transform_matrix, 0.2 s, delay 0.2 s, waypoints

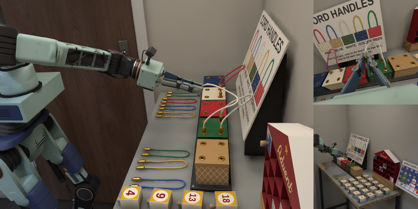R 654 11 209, 93 2 -35, 2 -100 -1, 10. Base. Camera 725 -816 584, -22 86 -45, 98 19 -11
matrix: 0.355 0.021 0.935 0.654 -0.004 -1.000 0.024 0.011 0.935 -0.012 -0.355 0.209; gripper: 0.010
base: 0.000 0.000 0.000

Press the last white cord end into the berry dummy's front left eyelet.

matrix: 0.084 0.141 0.986 0.663 -0.006 -0.990 0.142 0.006 0.996 -0.018 -0.083 0.146; gripper: 0.000
base: 0.000 -0.001 0.001
